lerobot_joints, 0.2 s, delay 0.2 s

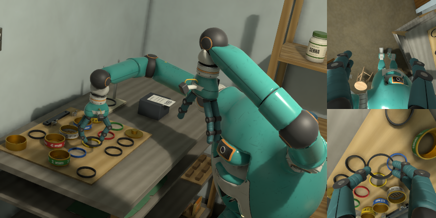R joints 33 94 -7 108 92 -91 39, 418 -449 883, 0 -1 -100, 98 -21 0, 47, tips 0 -33 145, 12 32 146, -12 32 146. L joints 140 60 -67 90 -57 115 -18, 423 121 1205, 0 0 -100, 0 -100 0, 126, tips 0 75 145, 12 -74 147, -12 -74 147. Torso joints 410. Base. Camera 1266 1095 1774, -55 -74 -39, -83 54 15
{"right_j1.pos": 32.8, "right_j2.pos": 93.8, "right_j3.pos": -6.8, "right_j4.pos": 108.1, "right_j5.pos": 92.5, "right_j6.pos": -91.1, "right_j7.pos": 39.1, "right_grip.pos": 38, "right_thumb_x.pos": 0.0, "right_thumb_y.pos": -32.6, "right_thumb_z.pos": 145.1, "right_index_x.pos": 11.5, "right_index_y.pos": 31.8, "right_index_z.pos": 146.5, "right_middle_x.pos": -11.5, "right_middle_y.pos": 32.2, "right_middle_z.pos": 146.3, "left_j1.pos": 140.2, "left_j2.pos": 60.0, "left_j3.pos": -66.6, "left_j4.pos": 89.9, "left_j5.pos": -56.9, "left_j6.pos": 115.1, "left_j7.pos": -18.3, "left_grip.pos": 100, "left_thumb_x.pos": 0.0, "left_thumb_y.pos": 75.1, "left_thumb_z.pos": 145.4, "left_index_x.pos": 11.5, "left_index_y.pos": -74.0, "left_index_z.pos": 146.6, "left_middle_x.pos": -11.5, "left_middle_y.pos": -74.0, "left_middle_z.pos": 146.6, "t1.pos": 410.2, "forward.pos": 0.0, "left.pos": 0.0, "turn_left.pos": 0.0}

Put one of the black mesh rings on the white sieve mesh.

{"right_j1.pos": 27.5, "right_j2.pos": 95.3, "right_j3.pos": -4.2, "right_j4.pos": 90.1, "right_j5.pos": 93.2, "right_j6.pos": -89.3, "right_j7.pos": 19.8, "right_grip.pos": 26, "right_thumb_x.pos": 0.0, "right_thumb_y.pos": -25.8, "right_thumb_z.pos": 143.9, "right_index_x.pos": 11.5, "right_index_y.pos": 26.3, "right_index_z.pos": 145.7, "right_middle_x.pos": -11.5, "right_middle_y.pos": 26.5, "right_middle_z.pos": 145.4, "left_j1.pos": 140.2, "left_j2.pos": 60.0, "left_j3.pos": -66.6, "left_j4.pos": 89.9, "left_j5.pos": -56.9, "left_j6.pos": 115.1, "left_j7.pos": -18.3, "left_grip.pos": 100, "left_thumb_x.pos": 0.0, "left_thumb_y.pos": 75.1, "left_thumb_z.pos": 145.4, "left_index_x.pos": 11.5, "left_index_y.pos": -74.0, "left_index_z.pos": 146.6, "left_middle_x.pos": -11.5, "left_middle_y.pos": -74.0, "left_middle_z.pos": 146.6, "t1.pos": 410.2, "forward.pos": 0.0, "left.pos": 0.1, "turn_left.pos": 0.0}
